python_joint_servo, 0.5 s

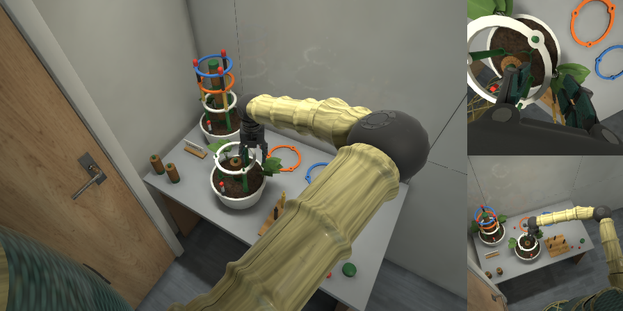R joints 97 21 59 89 -81 -62 39, 786 -14 239, -1 1 -100, 42 -91 -1, 62. Torso joints 801. Base. Camera 206 -347 1051, 52 38 -77, 49 -87 -10
arm.servo_j([1.694, 0.369, 1.030, 1.547, -1.419, -1.079, 0.674])
arm.gripper.move(0.062)
torso.move(0.801)
base.move(0.000, 0.000, 0.000)

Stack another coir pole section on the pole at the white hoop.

arm.servo_j([1.773, 0.334, 1.070, 1.627, -1.384, -1.137, 0.771])
